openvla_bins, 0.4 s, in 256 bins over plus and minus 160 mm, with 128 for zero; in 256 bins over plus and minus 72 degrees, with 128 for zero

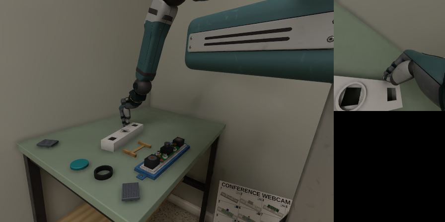R -206 67 833, -8 96 26, -67 -25 70, 0, tips 15 37 124, 18 48 125, 7 44 68. Base. Camera 1133, 8 -96 -26

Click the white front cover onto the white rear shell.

144 130 125 127 130 128 1 128 128 128 128 128 128 128 128 128 128 128 128
